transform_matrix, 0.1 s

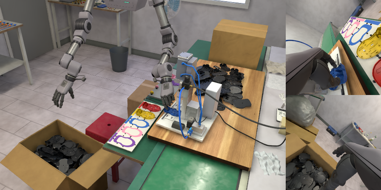R 641 -77 51, -1 -11 -99, 100 -9 0, 96, tips 15 -12 123, 26 105 124, 5 106 125, -16 106 122, -40 102 103. L 446 533 92, 5 39 -92, -98 -16 -12, 18, tips 15 -22 124, 22 -66 126, 5 -44 74, -11 -40 65, -27 -38 59. Base. Camera 1657 929 963, -77 -36 -53, -44 90 2
right matrix: 0.090 0.996 -0.007 0.641 0.990 -0.091 -0.106 -0.077 -0.106 0.003 -0.994 0.051; gripper: 0.096; thumb: 0.015 -0.012 0.123; index: 0.026 0.105 0.124; middle: 0.005 0.106 0.125; ring: -0.016 0.106 0.122; little: -0.040 0.102 0.103
left matrix: 0.192 -0.980 0.047 0.446 -0.908 -0.159 0.388 0.533 -0.373 -0.118 -0.920 0.092; gripper: 0.018; thumb: 0.015 -0.022 0.124; index: 0.022 -0.066 0.126; middle: 0.005 -0.044 0.074; ring: -0.011 -0.040 0.065; little: -0.027 -0.038 0.059
base: 0.000 0.000 0.000

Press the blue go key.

left matrix: 0.170 -0.985 0.037 0.439 -0.918 -0.144 0.368 0.520 -0.357 -0.097 -0.929 0.109; gripper: 0.014; thumb: 0.015 -0.026 0.124; ring: -0.011 -0.040 0.066; little: -0.028 -0.038 0.059
